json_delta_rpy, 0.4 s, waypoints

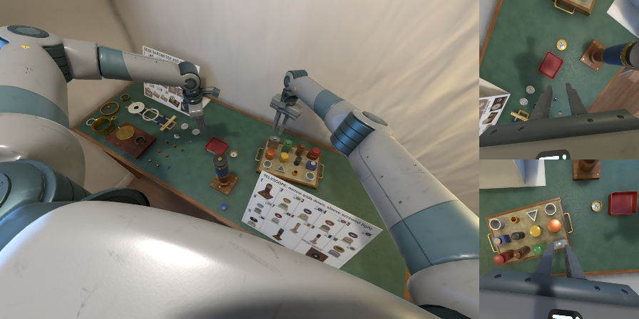R 702 38 172, -14 5 -99, 36 93 -1, 26. L 557 359 228, 0 0 -100, -87 -50 0, 35. Base. Camera 120 26 862, 46 17 -87, 34 -94 0

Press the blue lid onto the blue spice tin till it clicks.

{"right": {"position": {"x": -48.9, "y": -157.8, "z": 2.5}, "rotation": {"roll": -0.8, "pitch": -2.4, "yaw": 0.1}}, "left": {"position": {"x": -121.9, "y": -23.7, "z": -24.0}, "rotation": {"roll": -1.8, "pitch": -1.1, "yaw": 15.5}}}
